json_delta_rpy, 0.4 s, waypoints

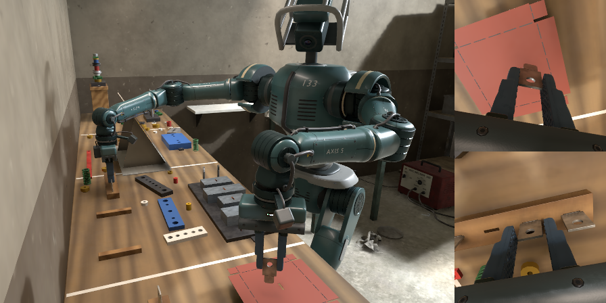R 554 -425 900, 0 0 -100, 39 92 0, 32. L 609 319 968, -1 0 -100, 59 -81 -1, 25. Base. Camera 1041 649 1344, -67 -68 -30, -72 70 1

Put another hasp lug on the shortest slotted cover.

{"right": {"position": {"x": 0.0, "y": 0.0, "z": 8.0}, "grip": 0.00}, "left": {"position": {"x": 0.0, "y": 0.0, "z": 0.1}, "grip": 0.00}, "base": {"forward": 0.0, "left": -0.1, "turn_left": 0.0}}
